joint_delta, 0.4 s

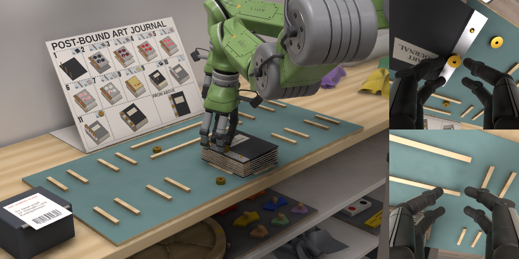R joints -11 4 59 30 142 114 -133, 560 -108 84, 0 0 -100, 27 -96 0, 32, tips 19 -24 147, 18 24 146, -18 24 146, -18 -24 147. L joints -28 -40 82 51 29 -108 -3, 410 52 69, 11 5 -99, -42 91 0, 27, tips 18 21 146, 18 -22 146, -18 -22 147, -18 21 146. Torso joints 759. Base. Camera -495 939 626, 69 -62 -38, -67 -74 -2

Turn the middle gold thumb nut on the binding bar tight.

R500500500500500500500499t500500500i500500500m500500500r500500500 L500503494499497507496487t500495500i500505500m500506500r500495500 B500500500
